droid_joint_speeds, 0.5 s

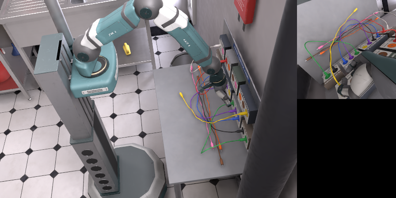R joints 14 49 99 10 -115, 622 -178 280, 38 -66 -65, 9 72 -68, 10, tips 18 30 106, 18 65 108, 7 44 74. Torso joints 900. Camera 326 -975 1359, -4 64 -76, 99 -9 -13

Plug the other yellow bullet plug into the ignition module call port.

[-0.07, -0.14, 0.34, -0.36, 1.08, 0.90, 0.000, 0.000, 0.000, 0.000, 0.000, -0.002, 0.000, 0.000, 0.000, 0.000]
